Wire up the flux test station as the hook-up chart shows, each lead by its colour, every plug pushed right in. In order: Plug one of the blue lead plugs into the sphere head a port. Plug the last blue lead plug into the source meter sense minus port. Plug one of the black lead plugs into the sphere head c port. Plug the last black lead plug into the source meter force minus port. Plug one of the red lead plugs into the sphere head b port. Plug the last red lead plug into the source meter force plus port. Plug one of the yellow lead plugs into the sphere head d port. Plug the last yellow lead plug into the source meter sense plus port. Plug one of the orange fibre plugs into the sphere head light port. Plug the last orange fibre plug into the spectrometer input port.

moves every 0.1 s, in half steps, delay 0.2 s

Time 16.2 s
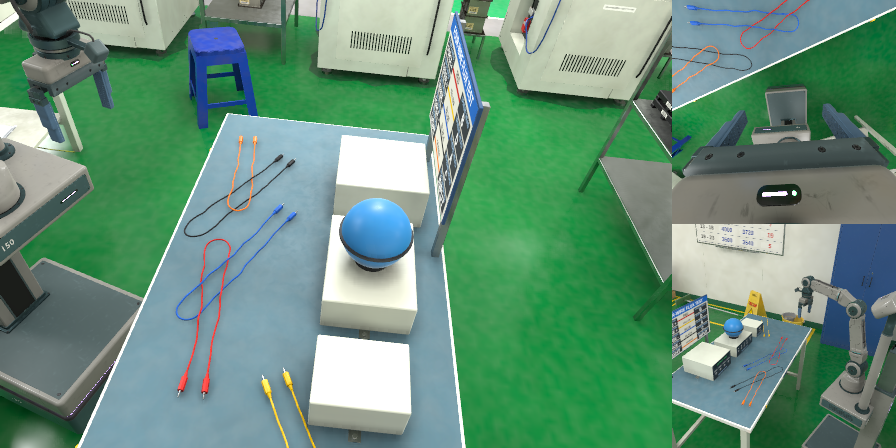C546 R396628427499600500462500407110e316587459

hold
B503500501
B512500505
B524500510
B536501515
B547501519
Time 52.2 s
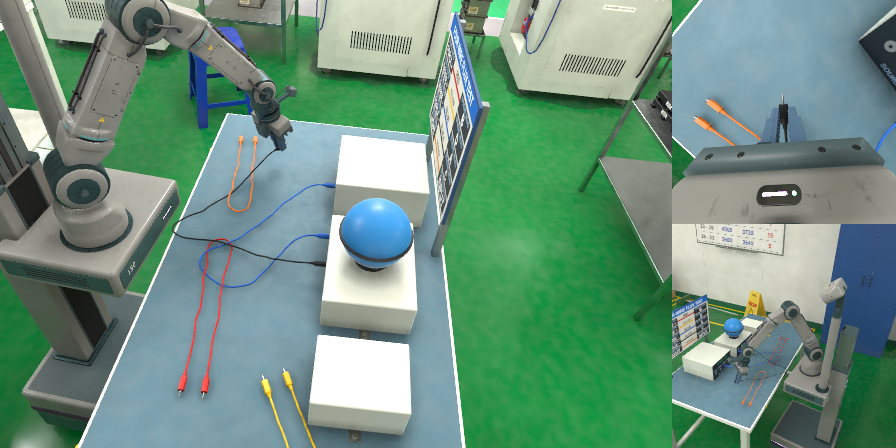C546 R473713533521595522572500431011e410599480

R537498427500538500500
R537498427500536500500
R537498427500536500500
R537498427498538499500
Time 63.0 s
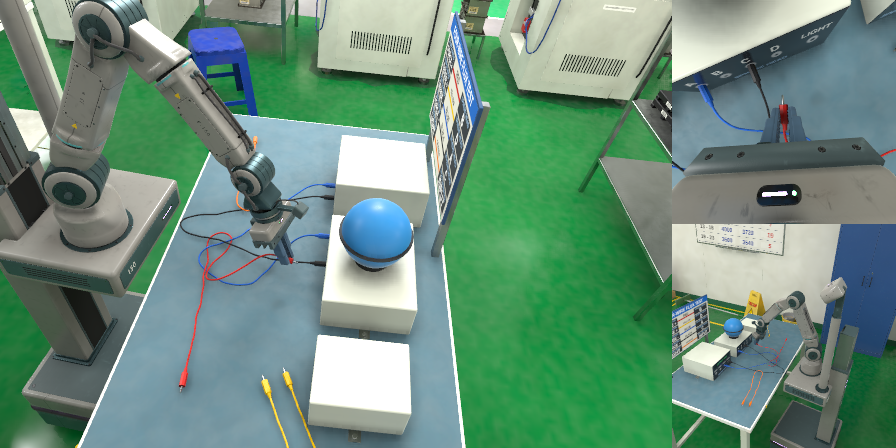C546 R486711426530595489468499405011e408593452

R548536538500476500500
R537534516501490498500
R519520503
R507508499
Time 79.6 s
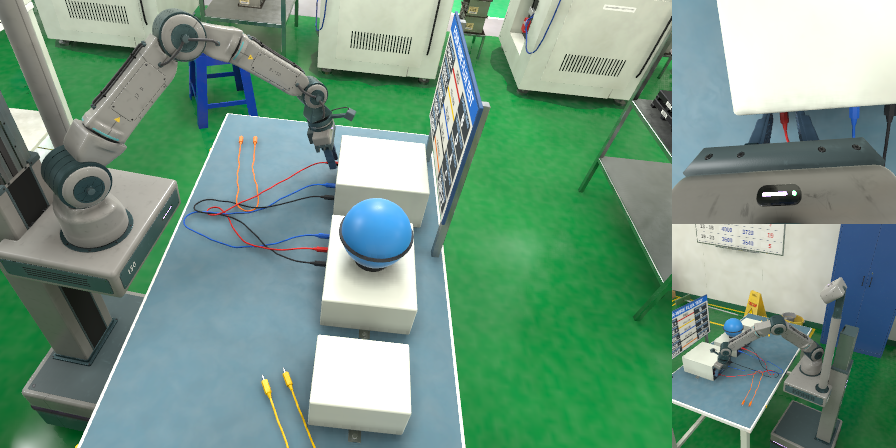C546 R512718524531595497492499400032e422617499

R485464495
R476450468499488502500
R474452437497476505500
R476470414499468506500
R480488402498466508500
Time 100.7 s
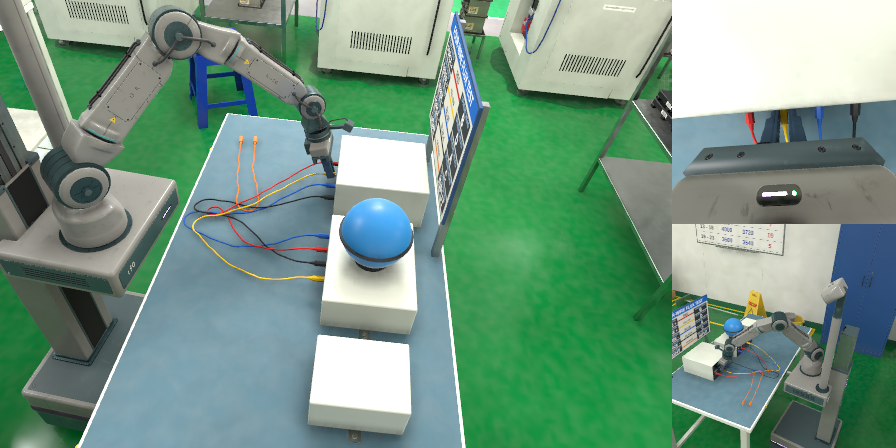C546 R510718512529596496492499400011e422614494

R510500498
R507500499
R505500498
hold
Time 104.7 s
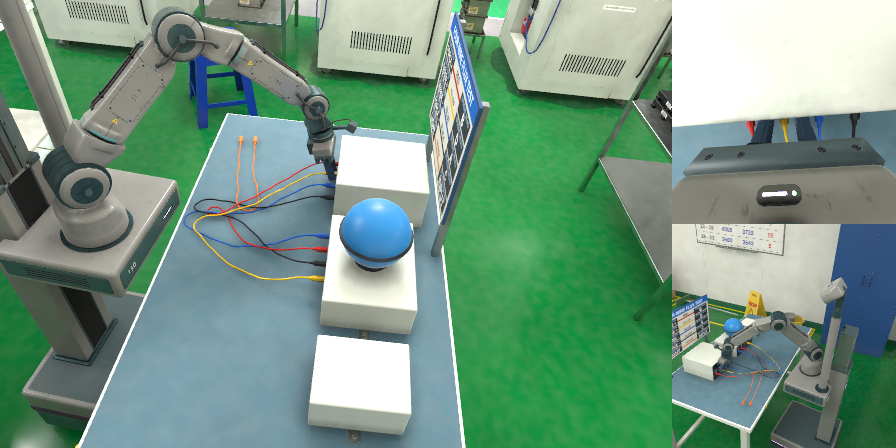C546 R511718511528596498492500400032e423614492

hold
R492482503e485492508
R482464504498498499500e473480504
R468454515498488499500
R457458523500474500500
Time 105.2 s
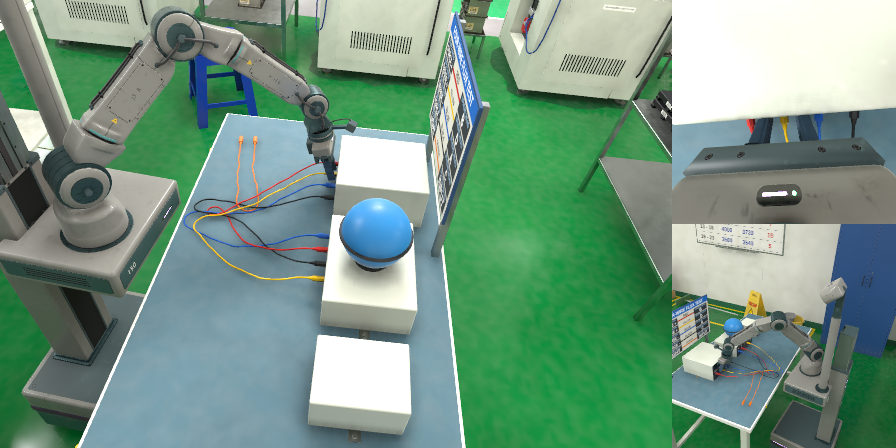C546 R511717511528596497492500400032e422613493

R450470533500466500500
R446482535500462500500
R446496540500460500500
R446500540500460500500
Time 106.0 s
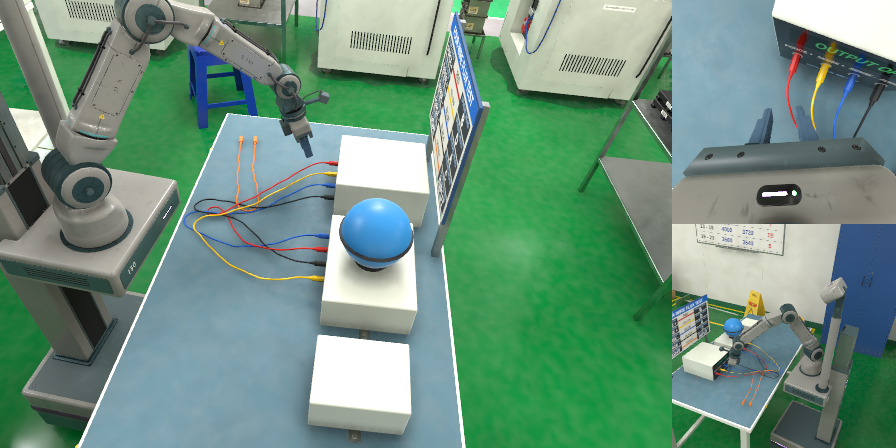C546 R492708523527596509532499405032e410601486

R443502541503460499500
R444502539502460501500
R444502539500460500500
R443502541500460500500
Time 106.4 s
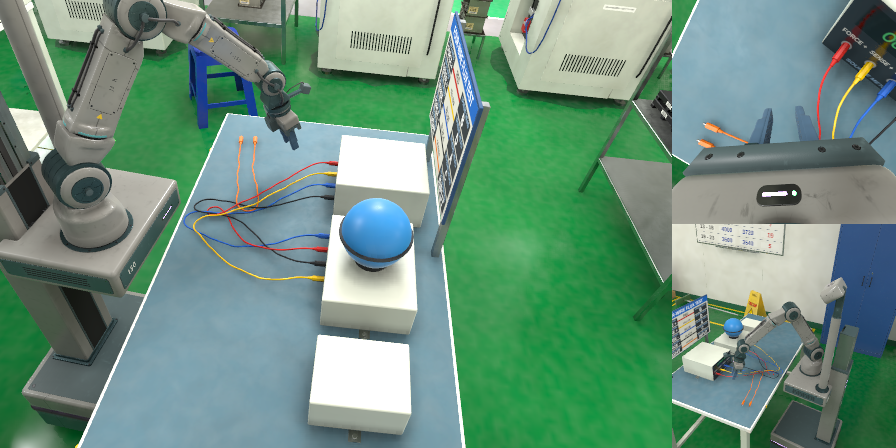C546 R480709532524596516558499418032e407598483

R444502539502462501500
R445500537502462501500
R444502539500460500500
R443502541500460500500
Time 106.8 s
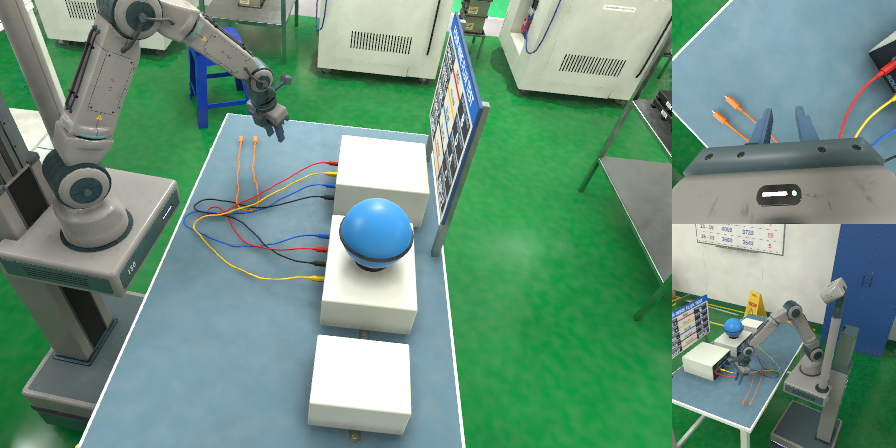C546 R467709541517596524581500441032e406597481

R444504539502460501500
R443504538502460501500
R443504538500462500500
R443506538500462500500
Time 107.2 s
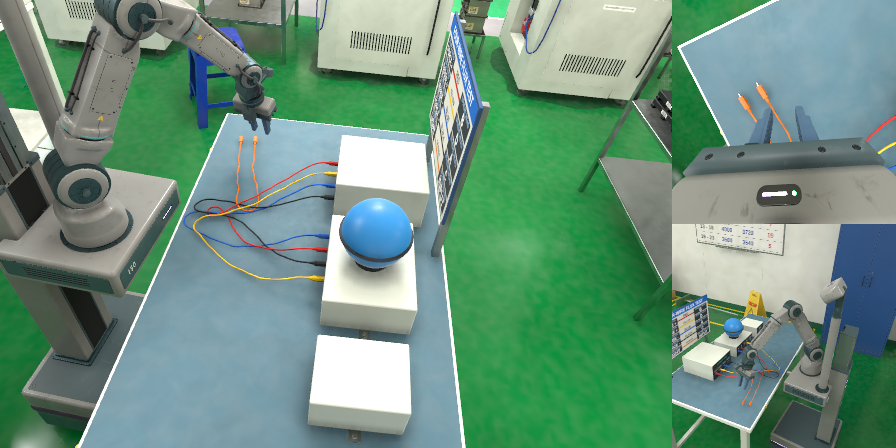C546 R455710549510595528594500467032e406597480

R446516535502460501500
R453528530502464501500
R469540520500476500500
R483542512500488500500
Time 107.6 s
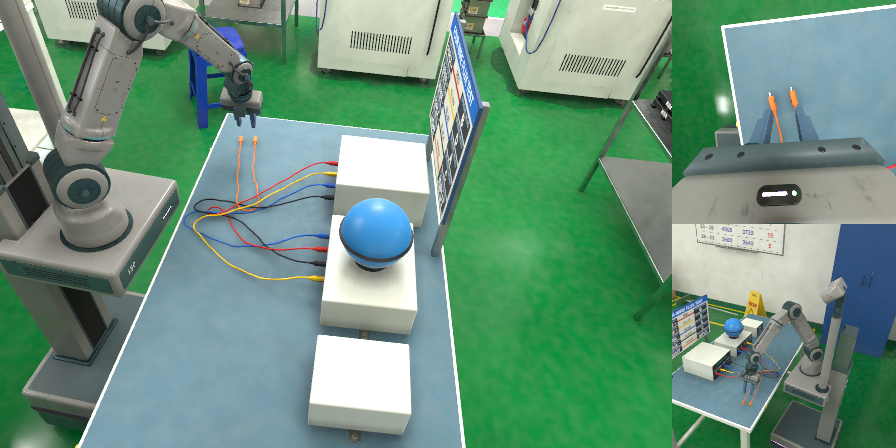C546 R445711556502595530600500491032e407598481

R494528504
hold
hold
hold
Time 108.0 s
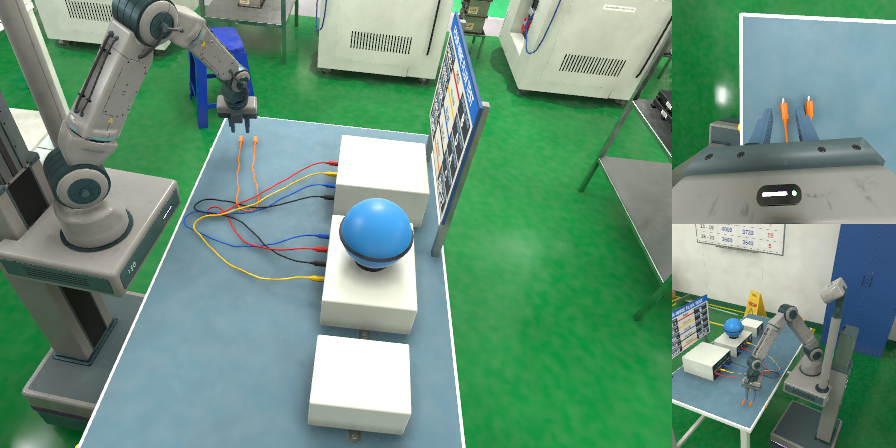C546 R439719560497595530600501506032e411601485

hold
hold
R501520498
R499538497
R499544497
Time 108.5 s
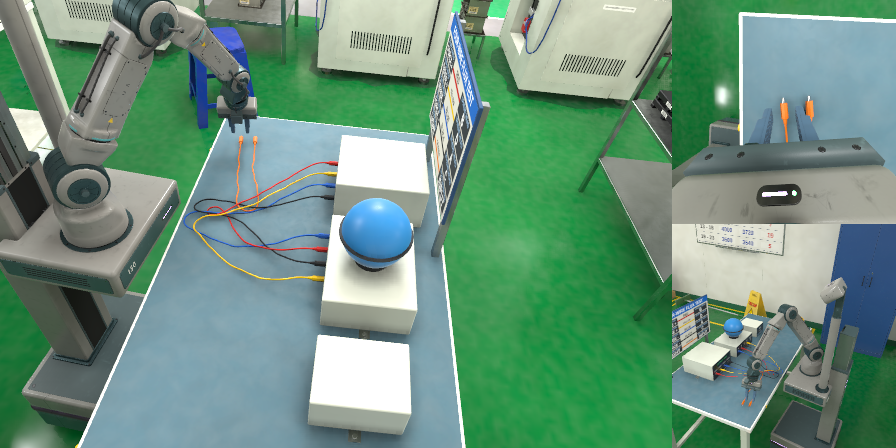C546 R439719560497595530600501506032e411601485

R500534500
R500518500e505510512
R500506500e499504506
Re499500502
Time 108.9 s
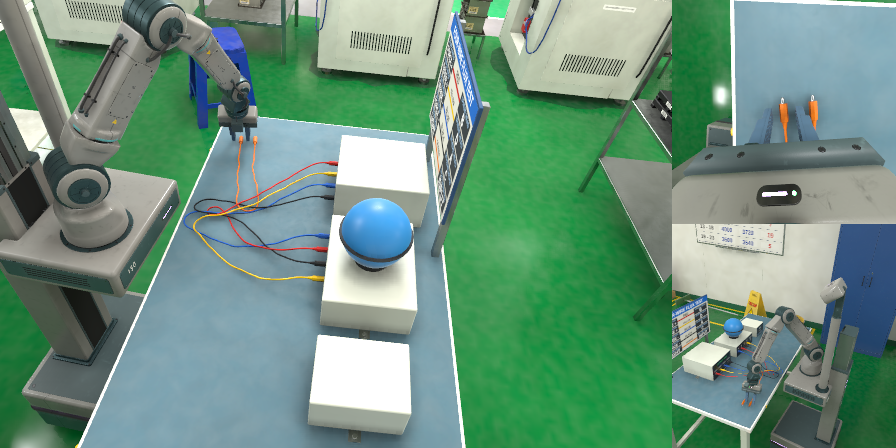C546 R439727559497595530600501506032e415605488

hold
R501500498500498500468
hold
hold
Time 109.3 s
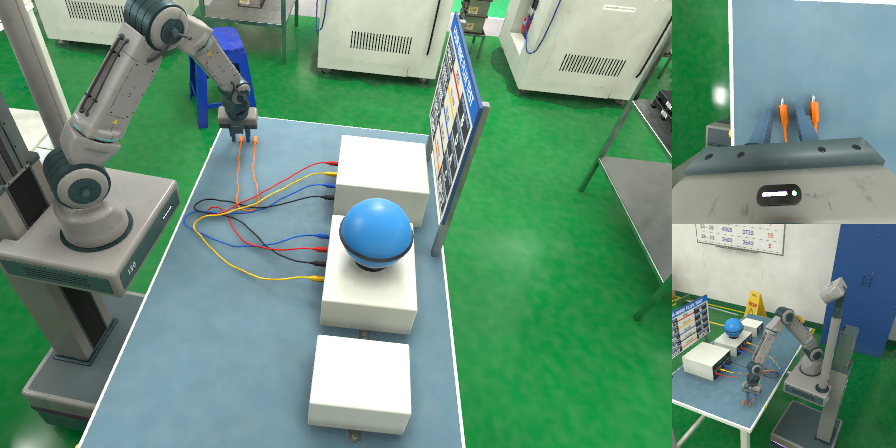C546 R439728560497595530600501506032e415605488

hold
R500496500
R500478500500502500500
R500456496500504500500
R506432479500514500500
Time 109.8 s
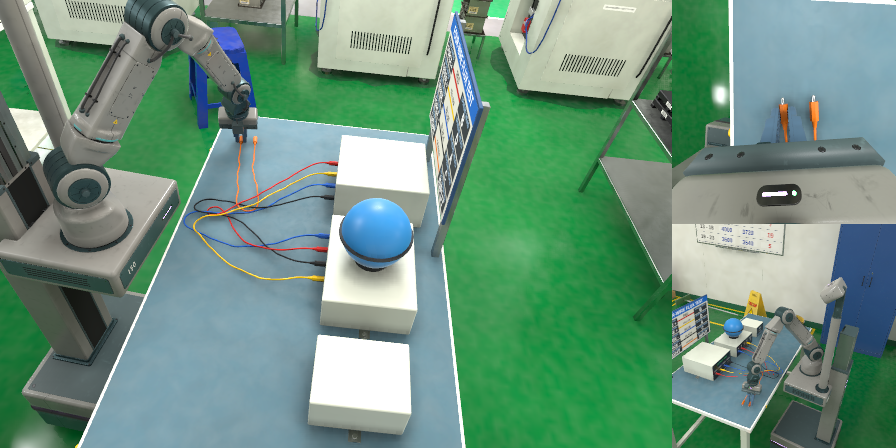C546 R439727559497595530600501507011e415605488

R515422454500526500500
R526442423500532500500
R532472402500532500500
R537492391501534503500
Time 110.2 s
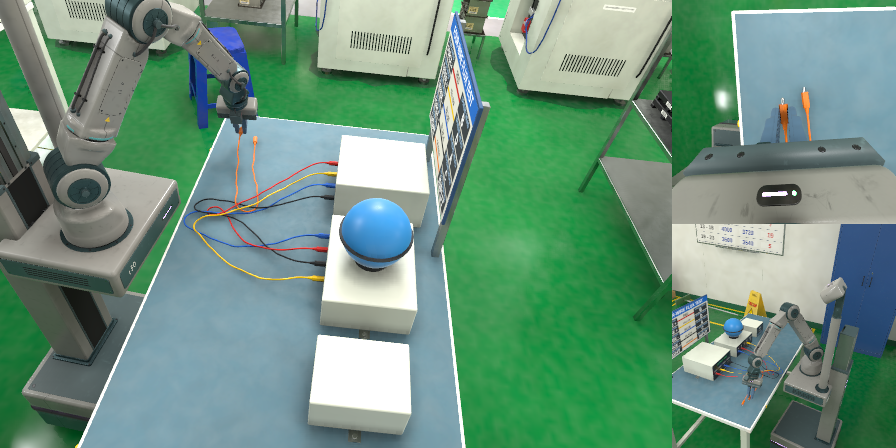C546 R441715555500595531600501497011e407598481

R537498387499534502500
R537500387500532500500
R536500388498532499500
R537500387498534499500
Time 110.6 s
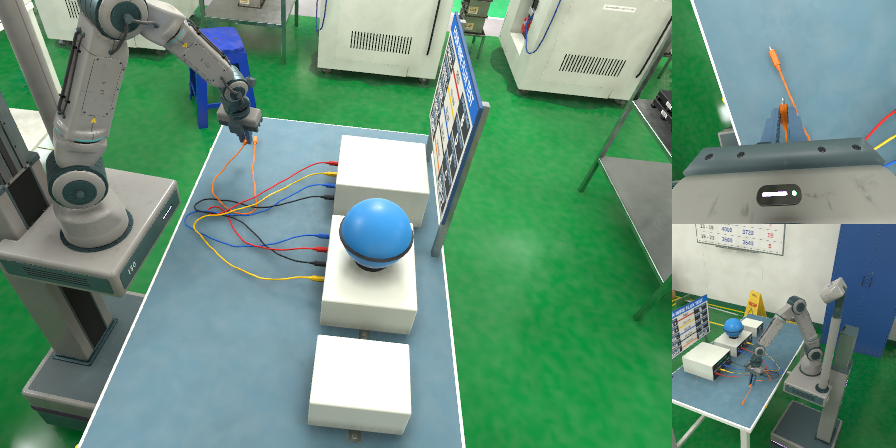C546 R448711533507595530596501473011e402592469

R537500387500534500500
R537500387500534500500
R537498387500534500500
R536498388498534499500
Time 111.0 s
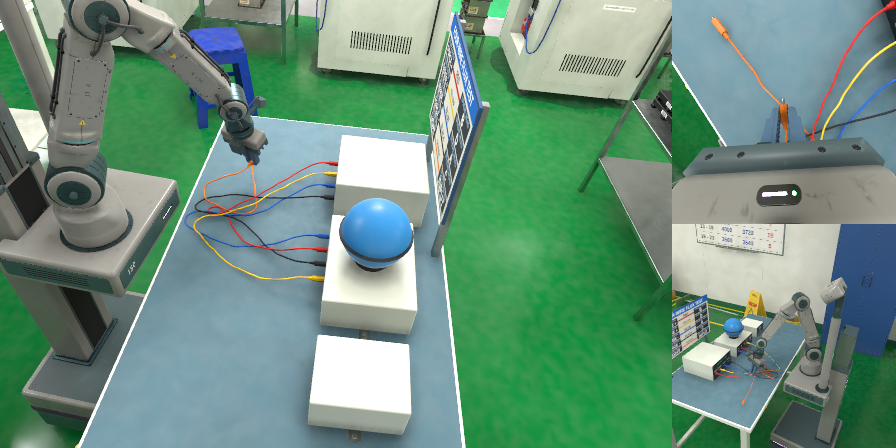C546 R455711513514595528588501453011e398589461

R537500387498532499500
R537500387500532500500
R536500386500534500500
R536498386498534499500e505502485
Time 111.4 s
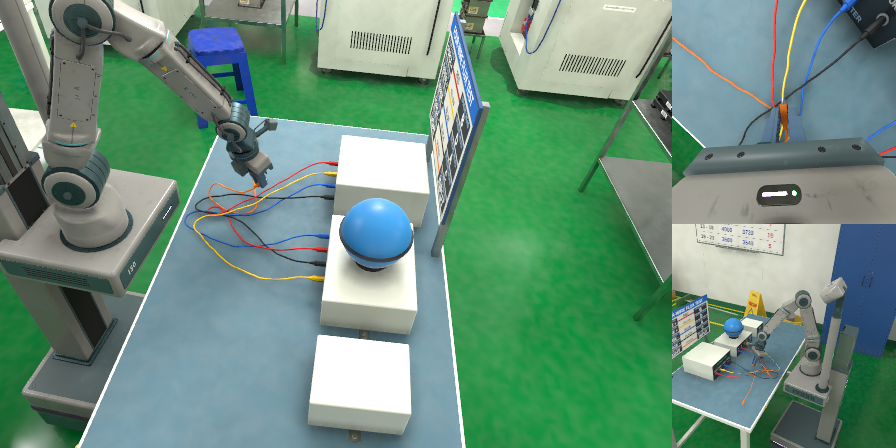C546 R463711489520595524574501433011e396588454

R536498386498534499500e510504485
R537498387500534500500e514506480
R536500384500534500500
R536500386498532499500
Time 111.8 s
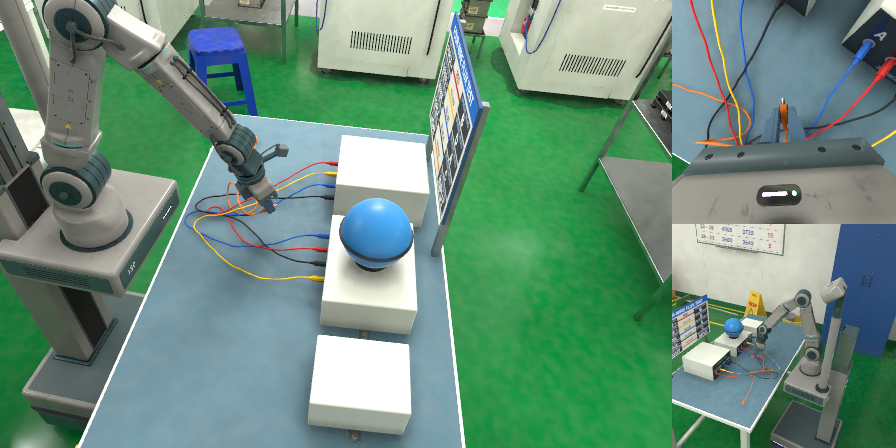C546 R472711463526595517554501416011e397589450

R535500388498534499500
R536498386498534499500
R536498386500534500500
R536498386500532500500
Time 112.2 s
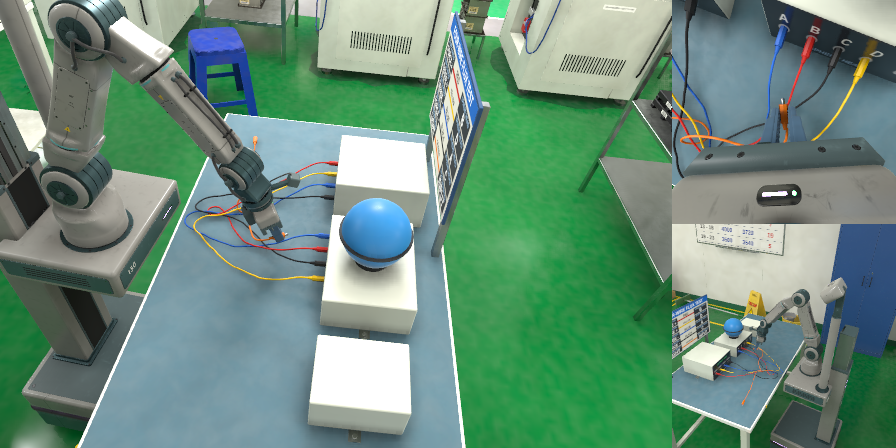C546 R480711439530595510531501405011e402591445

R536502388498534499500
R544514397499534497500
R549528413499530497500
R545536442500518500500
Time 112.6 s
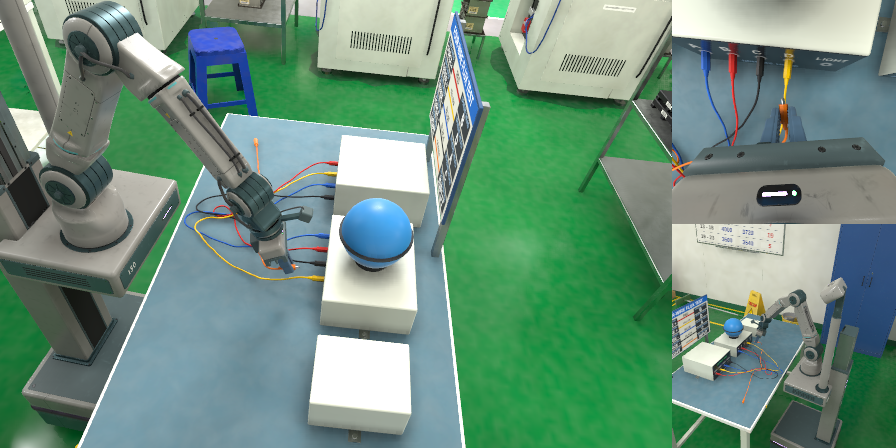C546 R487710415531595503508500400011e409594439

R535536475500508500500
R519522494
hold
R500498500498500499500
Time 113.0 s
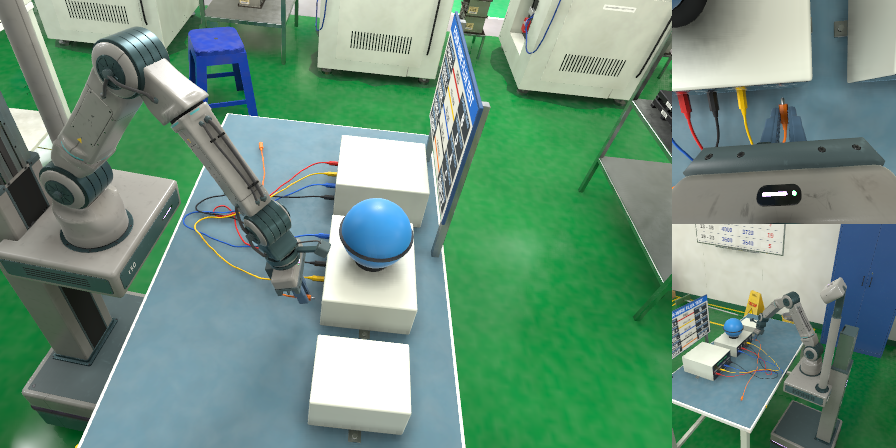C546 R497717402531595498493501400011e420602434

hold
hold
hold
hold
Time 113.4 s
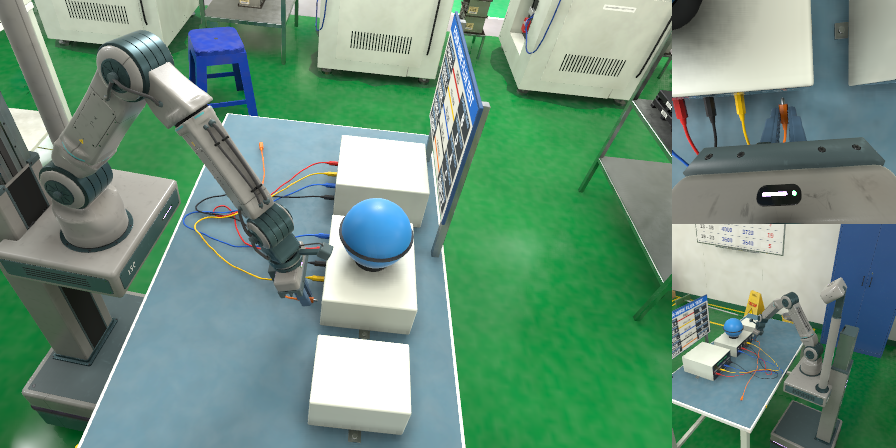C546 R497718402532595497492500400011e421602434

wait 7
R509502500
R517502502
R522502500
R523500498501502498500
R523500498
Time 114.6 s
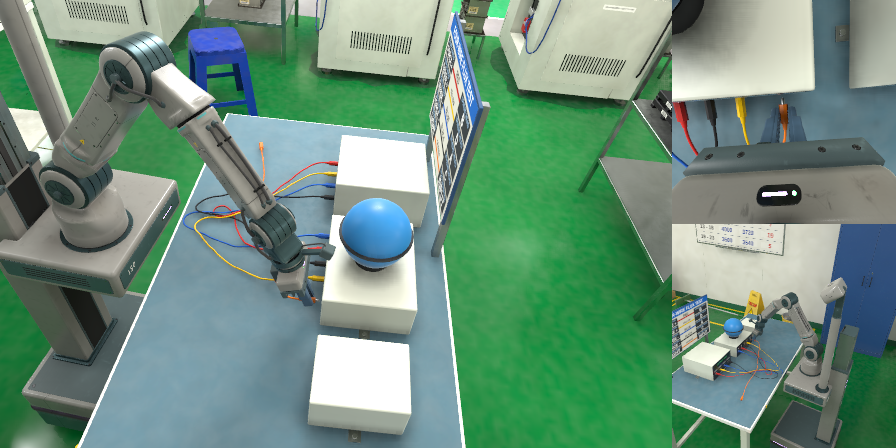C546 R498718402532595497493500400011e422603434

R526500497
R526500497
hold
R517500497
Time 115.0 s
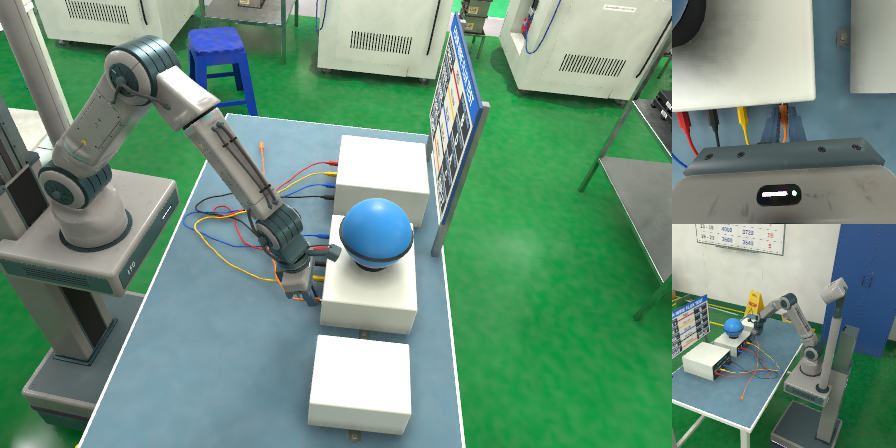C546 R501718402530595498492501400011e424605434

R510500498
R507500499
R507500499
R507500499
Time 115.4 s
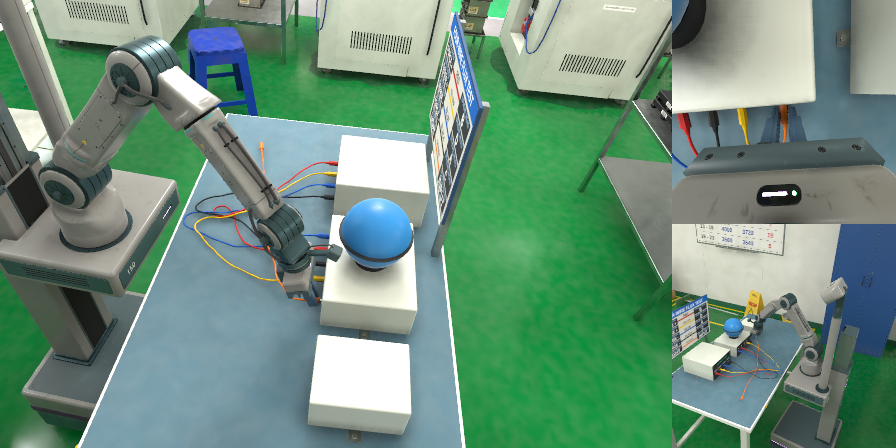C546 R501718402530595498492501400011e424604434

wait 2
R513500500500500496500
R519500498499500493500
R524500497498500490500
R529498497498500490500
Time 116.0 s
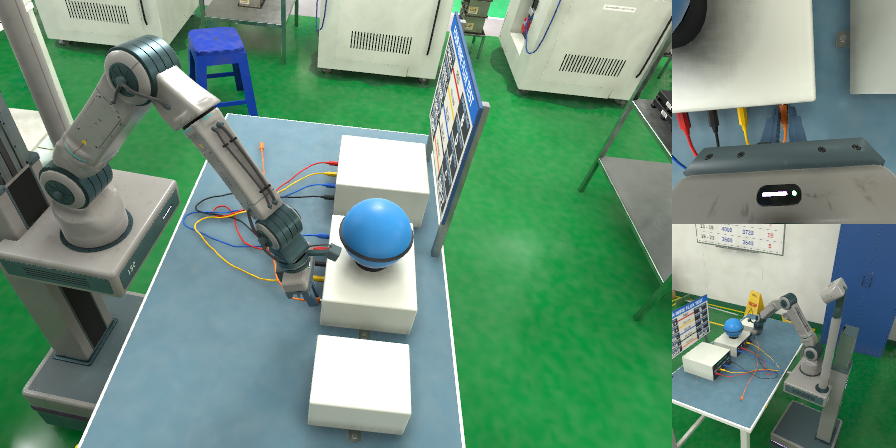C546 R501718402531595498492500400011e424604434

R529498497
hold
R514500498
R507500499
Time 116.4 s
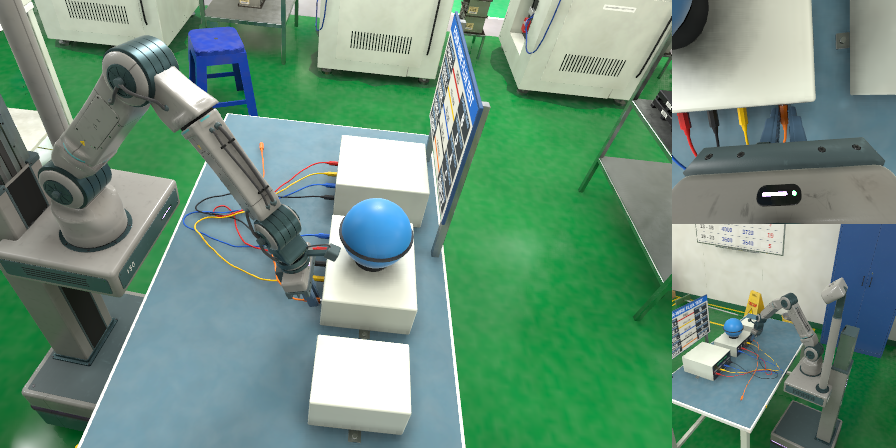C546 R501718402533594498492501400012e424604433

R503500499
R502500501
R502500501
hold
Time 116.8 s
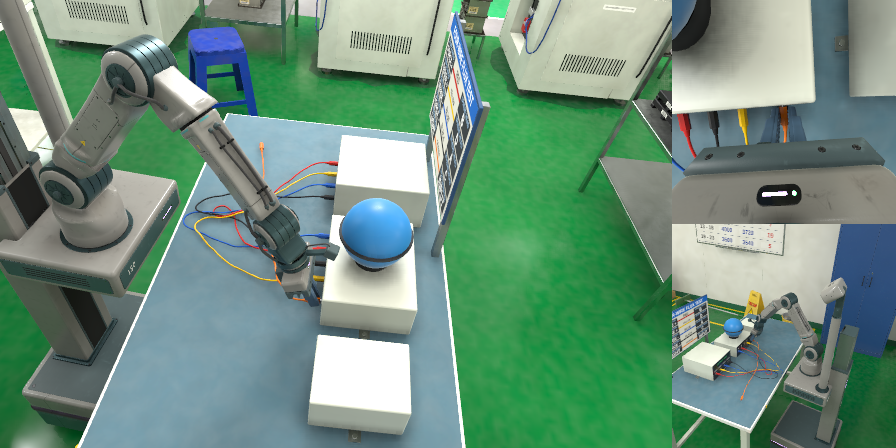C546 R502718402535594497492500400011e423604433

R501500498
hold
R503500499
R507500499500500500500
R513500497500500504500
R517498497501500507500
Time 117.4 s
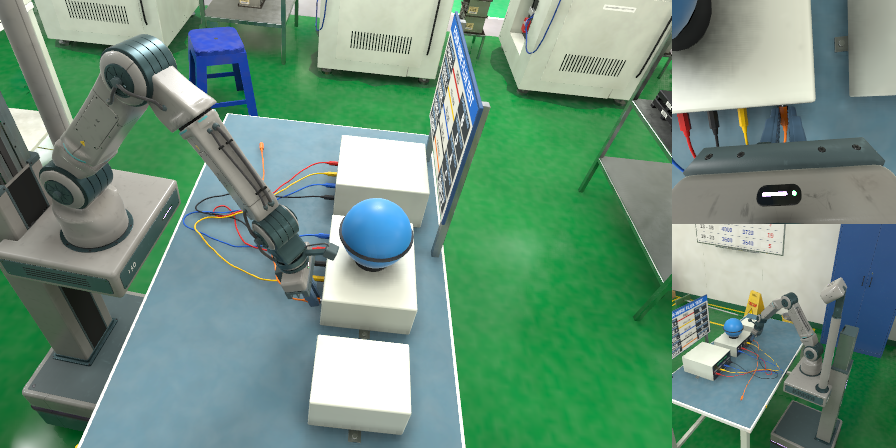C546 R502718402535593497492500400011e423603433

R524498497501500507500
R529498497500500504500
R526500497499500502500
R528500498
